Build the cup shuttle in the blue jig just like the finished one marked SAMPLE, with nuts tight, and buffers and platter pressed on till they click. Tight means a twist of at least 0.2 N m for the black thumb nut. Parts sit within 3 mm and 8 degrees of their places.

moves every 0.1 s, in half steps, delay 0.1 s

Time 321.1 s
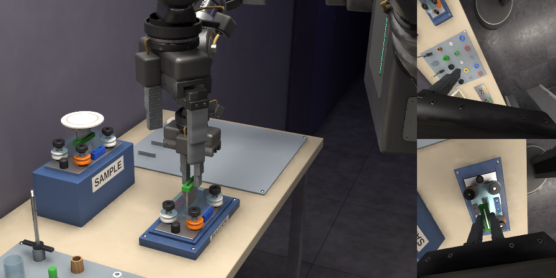C524 R494656549500600500591500459016e509559601 L491582438500600500548500413110e530501391

R502512499
R500510500
R500510500
R500512500
R501512502
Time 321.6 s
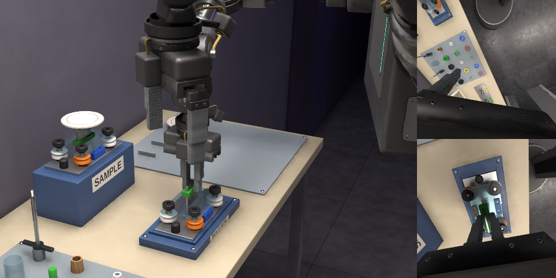C524 R495659549500600500591500459016e509561600 L491582438500600500548500413110e530501391

R501512502
R500510500
R500512500
R500512500
R500512500
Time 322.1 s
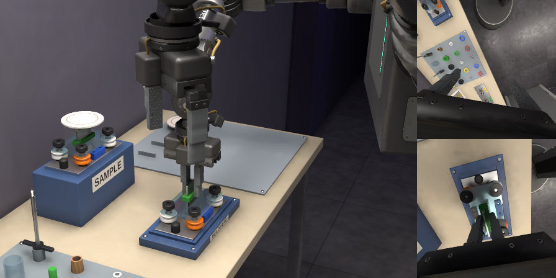C524 R494663549500600500591500459016e509564600 L491582438500600500548500413110e530501391

R500510500
R502510499
R503512501
R501512502
hold
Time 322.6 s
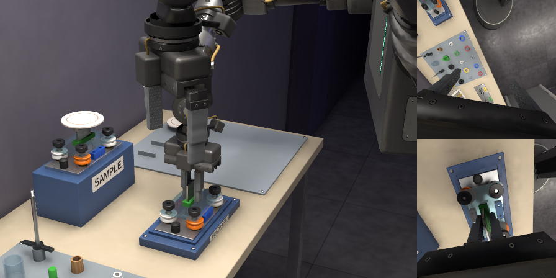C524 R495665549500600500591500459016e509566600 L491582438500600500548500413110e530501391

hold
hold
R500500500500500500510
hold
hold
hold
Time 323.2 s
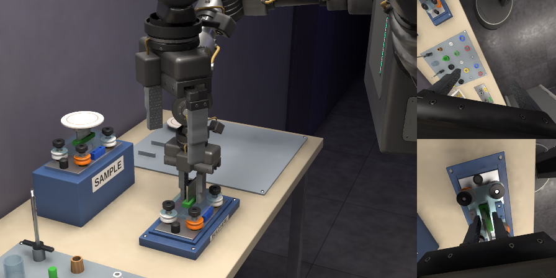C524 R495666549500600500591500459026e509567600 L491582438500600500548500413110e530501391

R500492500
R500478500
R498466521500500500540
R497466556500496500540e512464552
R495476588500488500540e522468573
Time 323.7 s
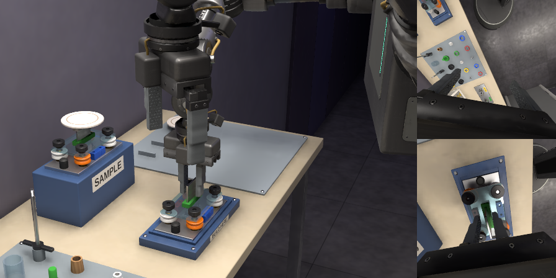C524 R494660553500600500592500460030e510562604 L491582438500600501548500413110e530501391

R495492605500478500540e529476584 Le500502500
R495504612499470498540e532488582
R494508614499466498540e536490580
R491506612500464500536e537486573
R494510613500462500500e539488568
